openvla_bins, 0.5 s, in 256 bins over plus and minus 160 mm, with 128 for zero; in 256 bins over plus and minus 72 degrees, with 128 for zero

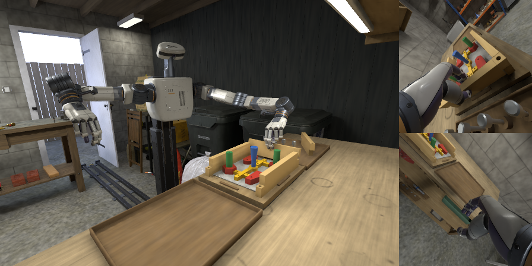R -385 26 697, 3 97 25, 84 11 -53, 38, tips 15 20 125, 24 73 125, 7 73 125, -10 40 66, -22 39 60. L 334 60 905, -1 100 -1, 71 2 71, 14, tips 15 -33 124, 23 -62 125, 6 -62 125, -10 -43 56, -22 -42 51. Base. Camera 384, -4 -97 -24

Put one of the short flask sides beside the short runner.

128 128 128 128 128 128 102 128 128 128 128 128 128 128 128 128 128 128 128 128 128 128 129 132 130 131 129 124 1 128 128 128 128 128 128 128 128 128 128 128 128 128 128 128 128 128 128
